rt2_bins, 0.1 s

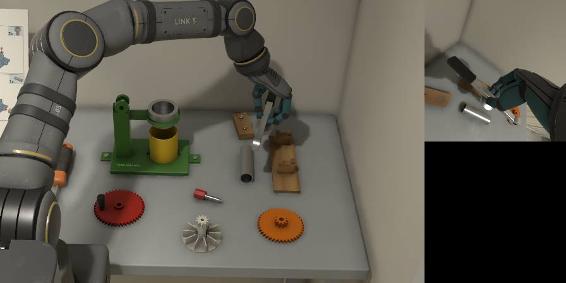R 472 -366 111, 5 16 -99, -24 -96 -17, 7, tips 13 29 104, 18 49 105, 4 49 105. Base. Camera -568 -226 911, 77 -3 -64, -1 -100 4

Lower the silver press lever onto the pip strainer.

0 127 136 133 128 128 114 255 128 128 128 128 128 128 128 128 128 128 128 128
